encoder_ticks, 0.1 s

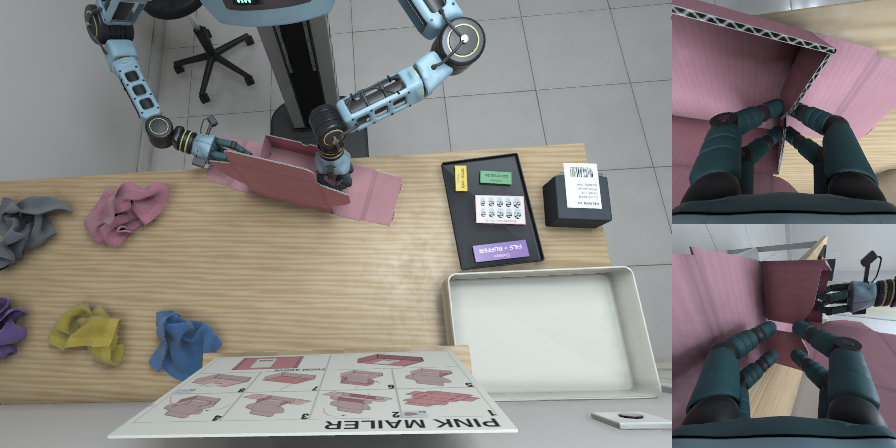R joints -17 50 -16 111 111 -45 -86, 371 -131 848, 27 89 -37, 11 36 93, 15, tips 18 -15 131, 19 16 131, -19 15 132, -19 -15 131. L joints 64 41 -86 109 58 -80 -26, 449 115 849, 18 -2 -98, 11 99 0, 0, tips 17 5 129, 19 -7 126, -19 -7 131, -19 5 129. Torso joints 711. Base. Camera 830 186 1793, -27 -7 -96, 3 100 -9
1857,2615,1871,3316,3315,1534,1073,15,18,-15,131,19,16,131,-19,15,132,-19,-15,131,2782,2510,1075,3289,2710,1138,1750,0,17,5,129,19,-7,126,-19,-7,131,-19,5,129,711,0,0,2048

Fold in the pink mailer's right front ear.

1984,2565,1788,3264,3244,1546,1158,15,18,-15,131,19,15,131,-19,16,132,-19,-15,131,2774,2508,1069,3278,2708,1145,1748,0,19,-22,110,19,25,101,-18,35,92,-18,-34,95,711,0,0,2048
